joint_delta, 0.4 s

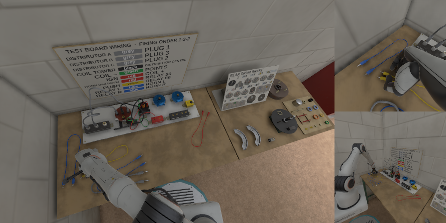R joints -54 44 94 -156 -15 -162, 410 602 17, -35 19 -92, 84 49 -23, 10, tips 24 44 154, 25 89 156, 9 61 105, -14 57 94, -30 55 85. Torso joints 539. Base. Camera 300 244 989, 42 -14 -89, -9 -99 11

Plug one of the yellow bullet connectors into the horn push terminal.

R497513493500508499501t500500500i500500499m500501500r500500500l500500500 B500500500
